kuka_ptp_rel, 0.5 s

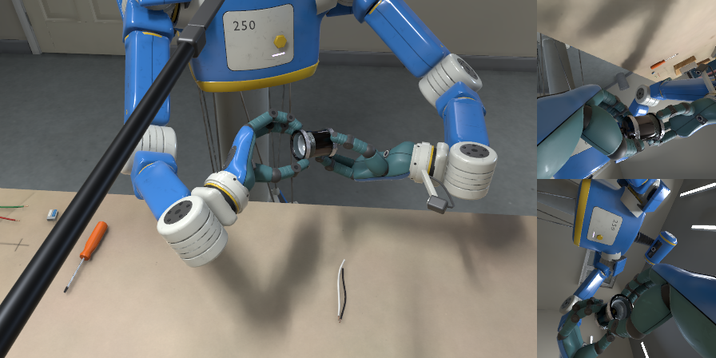R joints 52 19 -5 64 133 -113 -121, 533 -48 267, -15 97 -20, -88 -4 48, 43, tips 16 17 124, 21 76 125, 4 75 125. L joints 52 35 -36 74 143 -93 121, 528 10 252, -30 -80 52, 53 31 79, 38, tips 16 -19 124, 21 -71 125, 4 -73 125. Torso joints 646. Base. Camera 1058 -235 742, -69 19 -70, 27 96 0

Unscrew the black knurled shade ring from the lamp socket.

R: PTP_REL {A1 -6.68, A2 0.08, A3 0.36, A4 5.98, A5 4.07, A6 12.57, A7 19.55}
R: GRIP(55.4)
R: SET_thumb({thumb_x -0.7, thumb_y -21.4, thumb_z 2.8})
R: SET_index({index_x 1.0, index_y 17.3, index_z 2.1})
R: SET_middle({middle_x -0.5, middle_y 12.9, middle_z 1.4})
L: PTP_REL {A1 0.59, A2 1.76, A3 0.23, A4 2.71, A5 -4.18, A6 2.11, A7 -3.64}
L: GRIP(23.5)
